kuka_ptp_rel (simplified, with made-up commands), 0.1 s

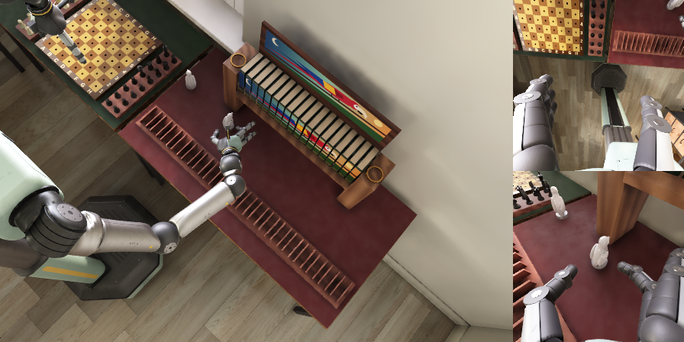R joints 24 24 -1 70 -62 -18 100, 686 -227 101, 57 59 -57, 77 -64 10, 61, tips 0 -42 145, 23 101 131, 0 37 147, -23 100 131. L joints 154 34 -123 114 -78 49 -109, 434 189 507, 0 0 -100, 0 -100 0, 126, tips 0 76 145, 23 -74 147, 0 -74 147, -23 -74 147. Torso joints 819. Base. Camera 240 -662 1552, 26 16 -95, 67 -74 6

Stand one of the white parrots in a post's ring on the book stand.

R: PTP_REL {A1 -0.05, A2 -0.06, A3 -0.04, A4 -0.01, A5 0.10, A6 0.01, A7 -0.08}
R: GRIP(59.7)
R: SET_thumb({thumb_x 0.0, thumb_y 1.0, thumb_z 0.0})
R: SET_middle({middle_x 0.0, middle_y 4.6, middle_z 0.5})
L: PTP_REL {A1 0.01, A2 -0.01, A3 0.03, A4 0.02, A5 0.00, A6 0.01, A7 0.05}
